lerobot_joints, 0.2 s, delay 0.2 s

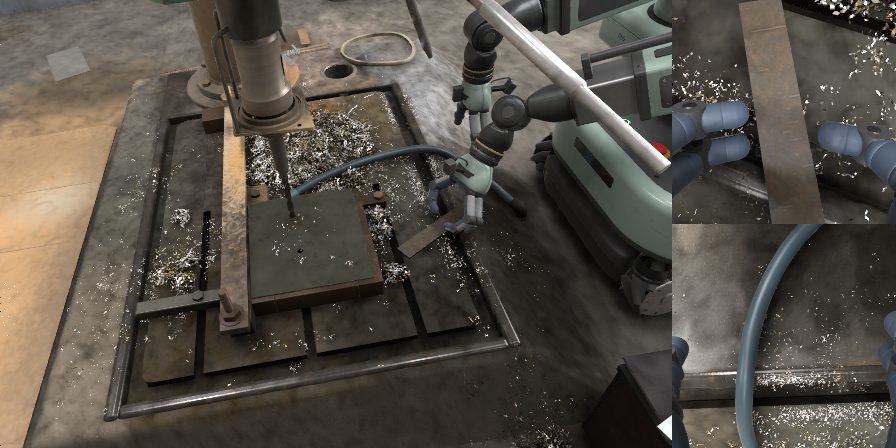R joints 1 76 6 0 -76 -91, 464 -177 64, 0 0 -100, 0 100 0, 126, tips 0 -75 146, 12 74 147, -12 74 147. L joints -27 67 70 -37 -47 154, 586 17 17, 55 21 -81, 30 -95 -5, 41, tips 0 29 129, 12 -29 130, -12 -29 130. Torso joints 19. Camera 834 674 730, -4 -70 -71, -99 15 -9
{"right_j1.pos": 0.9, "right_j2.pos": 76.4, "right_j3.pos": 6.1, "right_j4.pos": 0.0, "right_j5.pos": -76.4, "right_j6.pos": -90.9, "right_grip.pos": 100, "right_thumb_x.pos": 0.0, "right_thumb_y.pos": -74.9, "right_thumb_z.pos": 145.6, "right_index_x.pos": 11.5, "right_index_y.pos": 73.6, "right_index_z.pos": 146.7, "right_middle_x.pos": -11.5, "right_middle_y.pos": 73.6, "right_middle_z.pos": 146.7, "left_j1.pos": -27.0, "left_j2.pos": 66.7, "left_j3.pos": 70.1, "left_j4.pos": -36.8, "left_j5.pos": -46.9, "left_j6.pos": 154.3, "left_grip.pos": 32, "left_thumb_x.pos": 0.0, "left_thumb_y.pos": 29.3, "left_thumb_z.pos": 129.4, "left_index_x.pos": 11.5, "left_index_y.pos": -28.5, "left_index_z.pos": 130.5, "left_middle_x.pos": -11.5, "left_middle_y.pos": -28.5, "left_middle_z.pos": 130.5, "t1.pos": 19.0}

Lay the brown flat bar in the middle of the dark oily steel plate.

{"right_j1.pos": 0.9, "right_j2.pos": 76.3, "right_j3.pos": 6.2, "right_j4.pos": 0.0, "right_j5.pos": -76.3, "right_j6.pos": -90.9, "right_grip.pos": 100, "right_thumb_x.pos": 0.0, "right_thumb_y.pos": -74.9, "right_thumb_z.pos": 145.6, "right_index_x.pos": 11.5, "right_index_y.pos": 73.6, "right_index_z.pos": 146.8, "right_middle_x.pos": -11.5, "right_middle_y.pos": 73.6, "right_middle_z.pos": 146.8, "left_j1.pos": -27.0, "left_j2.pos": 65.0, "left_j3.pos": 77.7, "left_j4.pos": -37.8, "left_j5.pos": -45.8, "left_j6.pos": 156.1, "left_grip.pos": 21, "left_thumb_x.pos": 0.0, "left_thumb_y.pos": 23.7, "left_thumb_z.pos": 129.4, "left_index_x.pos": 11.5, "left_index_y.pos": -19.9, "left_index_z.pos": 130.4, "left_middle_x.pos": -11.5, "left_middle_y.pos": -19.9, "left_middle_z.pos": 130.4, "t1.pos": 19.0}
